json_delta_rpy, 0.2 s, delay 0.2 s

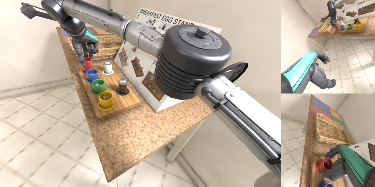R 746 36 873, -1 -1 -100, 96 -29 -1, 36, tips 15 18 124, 24 68 125, 6 69 125, -10 43 56, -22 42 51. L 393 368 988, 1 -1 -100, -94 34 -1, 62, tips 15 -8 124, 24 -85 126, 6 -85 125, -10 -41 66, -22 -39 59. Base. Head -18 20. Camera 251 -29 1105, 70 -29 -65, -29 -95 11

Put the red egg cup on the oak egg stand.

{"right": {"position": {"x": 1.0, "y": -1.2, "z": -3.4}, "grip": 0.22}}
